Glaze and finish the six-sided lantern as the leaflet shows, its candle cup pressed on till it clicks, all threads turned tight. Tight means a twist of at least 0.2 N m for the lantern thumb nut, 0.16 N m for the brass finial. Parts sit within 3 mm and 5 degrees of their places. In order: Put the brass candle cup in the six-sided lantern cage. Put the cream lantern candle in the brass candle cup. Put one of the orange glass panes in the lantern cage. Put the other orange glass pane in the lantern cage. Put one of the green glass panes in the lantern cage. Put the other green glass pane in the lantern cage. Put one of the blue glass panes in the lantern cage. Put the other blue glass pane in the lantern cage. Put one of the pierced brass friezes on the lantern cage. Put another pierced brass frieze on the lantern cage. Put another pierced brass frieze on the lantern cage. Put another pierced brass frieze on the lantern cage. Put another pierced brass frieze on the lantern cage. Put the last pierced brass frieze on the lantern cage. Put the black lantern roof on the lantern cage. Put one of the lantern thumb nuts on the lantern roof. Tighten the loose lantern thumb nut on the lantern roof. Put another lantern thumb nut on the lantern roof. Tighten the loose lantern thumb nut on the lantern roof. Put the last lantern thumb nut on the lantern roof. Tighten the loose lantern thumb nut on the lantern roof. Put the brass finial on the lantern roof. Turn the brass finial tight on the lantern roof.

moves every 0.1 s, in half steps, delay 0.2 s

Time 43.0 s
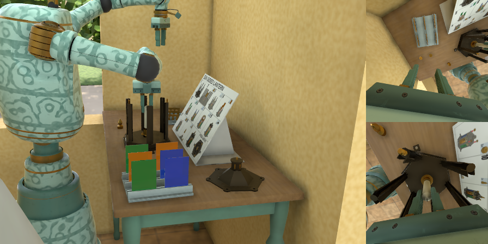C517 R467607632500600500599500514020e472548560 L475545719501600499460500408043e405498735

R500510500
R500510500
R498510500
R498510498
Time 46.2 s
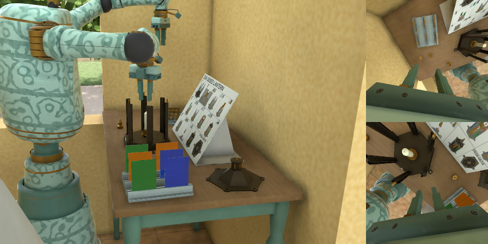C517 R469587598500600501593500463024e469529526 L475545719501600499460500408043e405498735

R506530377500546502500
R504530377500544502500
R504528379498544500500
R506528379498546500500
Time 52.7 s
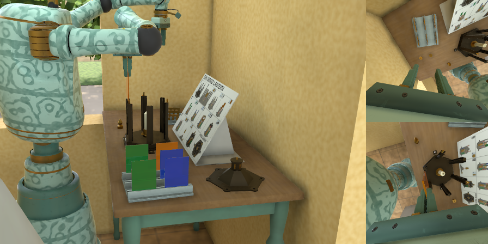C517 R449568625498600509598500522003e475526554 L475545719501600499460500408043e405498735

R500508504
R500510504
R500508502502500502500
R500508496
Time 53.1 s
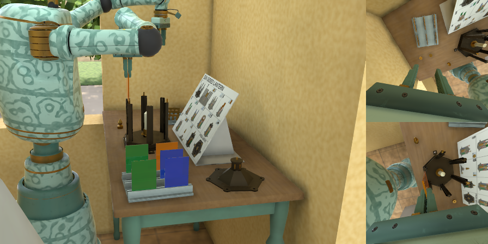C517 R449569626498600509598500522003e475527554 L475545719501600499460500408043e405498735

R499506492
R500506496496500498500
R498506502494500496500
R498506506492500497500
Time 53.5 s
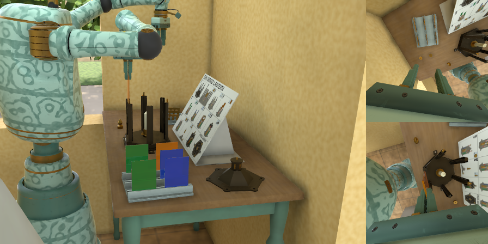C517 R450571625497599510598501522003e475529553 L475545719501600499460500408043e405498735

R498506506492500499500
R498506506494500498500
hold
R498500500
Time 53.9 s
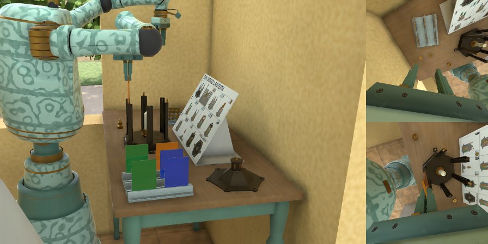C517 R449572627499600504598500522003e475527557 L475545719501600499460500408043e405498735

hold
hold
R498510504496500498500
R498524506492500499500
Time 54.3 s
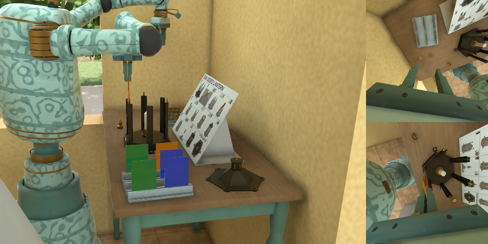C517 R449573627499600504598500522003e475527558 L475545719501600499460500408043e405498735

R498544506
R498560502e498554504
R500574500e496570498
R500582500e492574497
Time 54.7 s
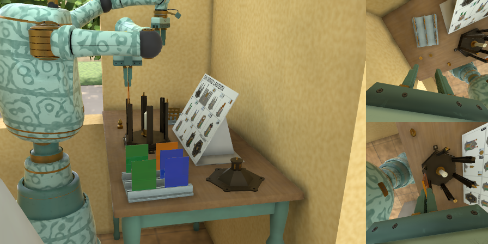C517 R449580628500600500598500522003e475529561 L475545720501600499460500408043e405498735

R500586500e490574495
R500584502e485572493
R500574502e486562495
R500556502e486548495
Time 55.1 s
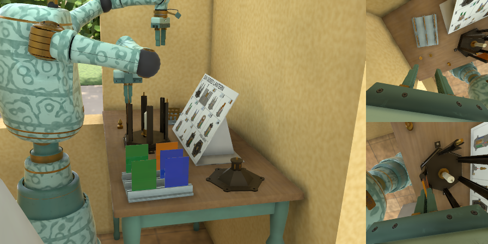C517 R449598628500600500598500522003e473545560 L475545719501600499460500408043e405498735

R500536502
R500520502
hold
hold
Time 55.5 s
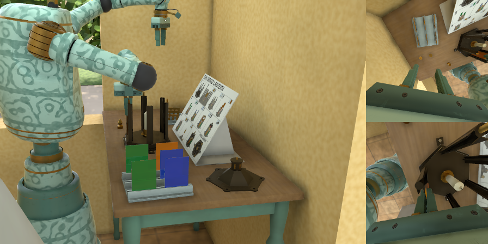C517 R449609627500600500598500522003e470555559 L475545719501600499460500408043e405498735

hold
R500498500
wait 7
R500500500500500500514
hold
hold
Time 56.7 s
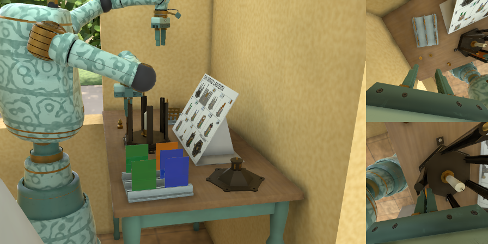C517 R449610627500600500598500522003e470556559 L475545719501600499460500408043e405498735

hold
R498494498
R498478500
R498458500
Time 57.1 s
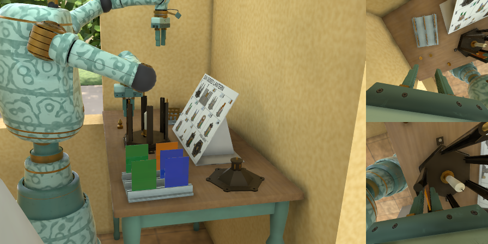C517 R449610628500600500598500522017e470556559 L475545719501600499460500408043e405498735

R500428500
R502404498500504500507
R503394490498518500500e518410495
R512406473498534500500
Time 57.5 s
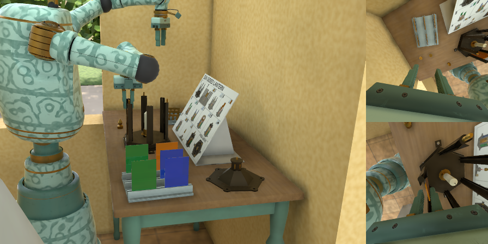C517 R449598628500600500598500522018e472549560 L475545719501600499460500408043e405498735

R528438444500548500500
R545472417500558502500
R551504400500560502500
R555520396498558502500e478510383
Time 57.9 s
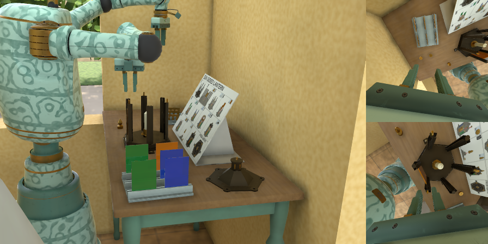C517 R453582620501600500600499495024e475532554 L475545720501600499460500408043e405498735

R555530396498554500500
R555534400500550500500
R553534400500550500500
R555536398498550500500
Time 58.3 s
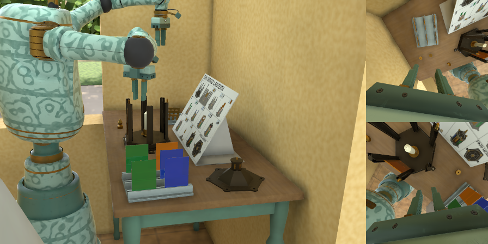C517 R465586598500600500590500456024e471532529 L475545719501600499460500408043e405498735

R555534398498550500500
R555534398500550500500
R553536398500550498500
R553534400498548498500
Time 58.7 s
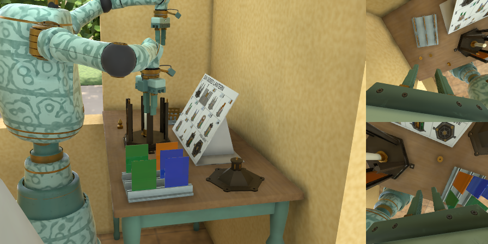C517 R477594576499600500567501426024e460535509 L475545719501600499460500408043e405498735

R552532406498546498500
R547528417500540500500
R534522436500530500500
R521514458500520498500
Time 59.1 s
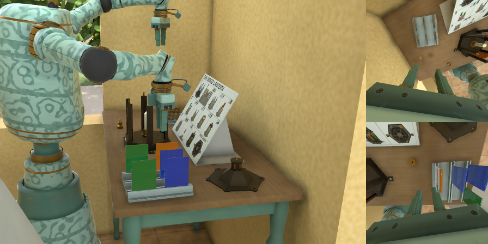C517 R487601556500600500538500408024e449537497 L475545719501600499460500408043e405498735

R511504483500510498500
R504500496
hold
hold
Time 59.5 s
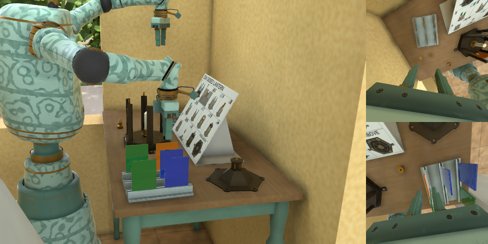C517 R492604548500600500526500403024e445537494 L475545719501600499460500408043e405498735

R498516498
R498532498
R498542498
R498542500
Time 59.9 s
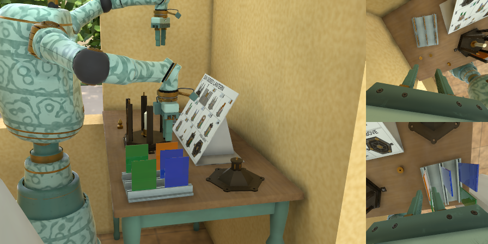C517 R491606548500600500526500404024e445538494 L475545719501600499460500408043e405498735

R498530502
R498516500
hold
hold
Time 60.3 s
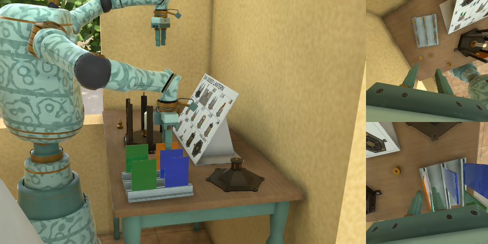C517 R491614548500600500526500404024e446541495 L475545719501600499460500408043e405498735

R500500500
R500500500500500500476
hold
hold
hold
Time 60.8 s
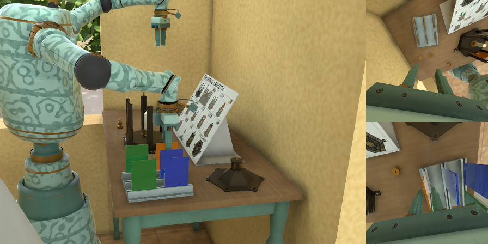C517 R491614548500600500526500404006e446541495 L475545719501600499460500408043e405498735

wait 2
R498480500
R498456500
R498424506500498500500
R497404518500492500500
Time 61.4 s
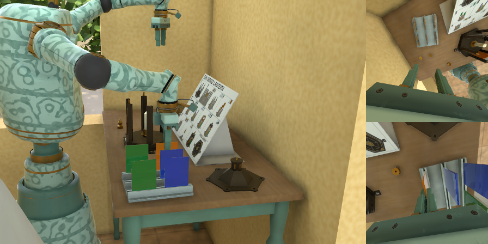C517 R491613548500600500526500404003e446541495 L476545719501600499460500408043e405498735

R497402546500480500500
R495412575500466500500
R495426599502456500500
R491438609504452502500
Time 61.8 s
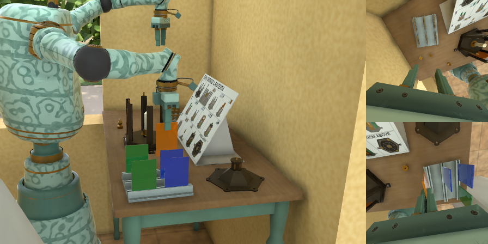C517 R491595552501600500533500406003e447535495 L475545719501600499460500408043e405498735

R491444611504450502500
R492444613504450500500
R492444613504450498500
R492444613504450498500
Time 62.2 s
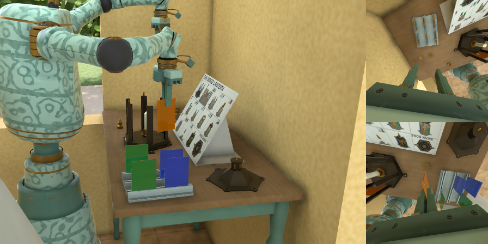C517 R490581574499600502562502422003e459531508 L475545719501600499460500408043e405498735

R491444611504450498500
R491446611504450498500
R491446611506450498500
R491446611506450498500
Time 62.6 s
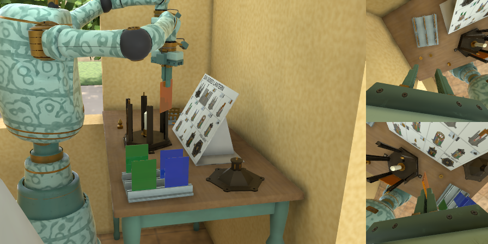C517 R489570598499600504587503450003e470525527 L475545719501600499460500408043e405498735

R491450611506448496500
R491462607506448496500e505496602
R493506581506446496500e503536578
R496548552506448494500
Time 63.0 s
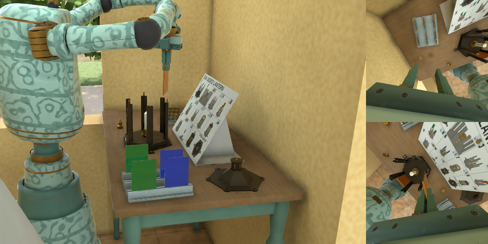C517 R487559622498600507599503486003e474520550 L475545719501600499460500408043e405498735

R499560522506466496500
R500546506504486498500
R500526498
R500508498500500500500
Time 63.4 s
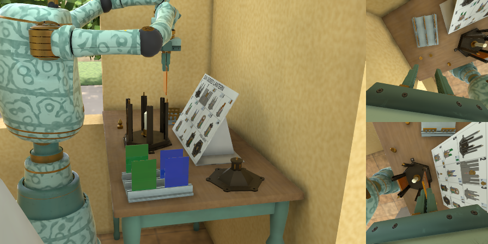C517 R486565635498600509598500520003e475529562 L476545719501600499460500408043e405498735

hold
hold
R500500498
R498504496
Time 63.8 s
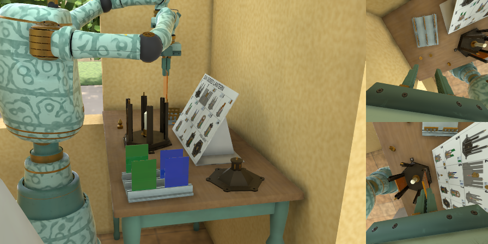C517 R486568635498599510598500522003e475532561 L475545719501600499460500408043e405498735

R498506496
R500508496
R500508498
R500508496
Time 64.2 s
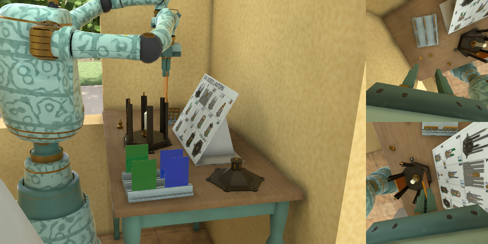C517 R486569634498599510598500522003e475533561 L475545719501600499460500408043e405498735

R499506492
R498506496496500500500
R498506502494500498500
R498506506490500497500
